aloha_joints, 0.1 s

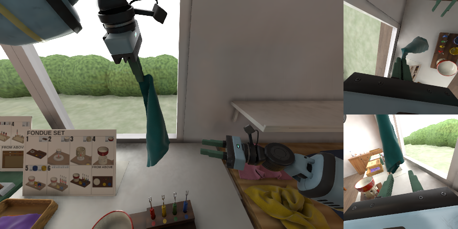R joints 82 62 -65 115 139 -23 -66, 510 -122 267, 34 93 -13, 94 -34 1, 40. L joints 148 22 -82 78 98 -98 -31, 547 96 512, 43 -9 -90, -90 -2 -43, 2. Torso joints 429. Base. Head 0 29. Camera 193 0 576, 88 0 -48, 0 -100 0
[2.587, 0.385, -1.428, 1.364, 1.716, -1.718, -0.539, 0.02, 1.432, 1.074, -1.137, 2.004, 2.429, -0.393, -1.144, 0.37, 0.429, 0.000, 0.000, 0.000, 0.001, 0.499]

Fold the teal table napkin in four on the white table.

[2.587, 0.385, -1.428, 1.365, 1.716, -1.717, -0.539, 0.00, 1.432, 1.074, -1.137, 2.004, 2.429, -0.393, -1.143, 0.37, 0.429, 0.000, 0.000, 0.000, 0.003, 0.500]
